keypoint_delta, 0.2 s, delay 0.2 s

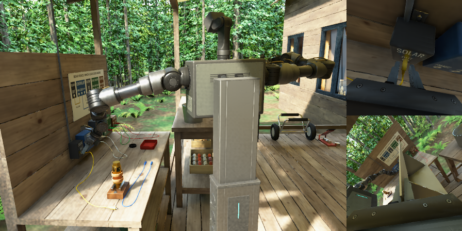R 504 106 1732, -94 29 16, 29 50 81, 3. L -565 542 1446, -60 80 4, 7 0 100, 25. Base. Camera 1471, -1 23 97, 100 3 0

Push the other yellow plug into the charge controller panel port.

R501501500501498503498494496 L507493499501500505500500496 B500500500
